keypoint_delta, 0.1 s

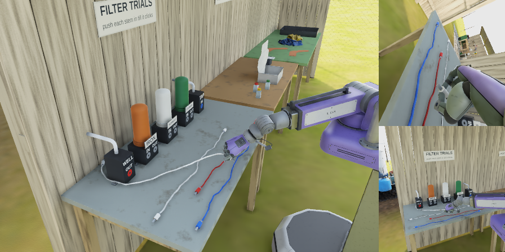R 175 769 1076, -30 86 40, -80 0 -60, 0, tips 18 37 103, 19 60 102, 7 33 70, -8 28 64, -17 31 56. Base. Camera 837, 0 48 88, 100 1 0

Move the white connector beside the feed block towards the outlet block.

R500500500t505528473i506473478m500500500r500500500l500500501 B483443500
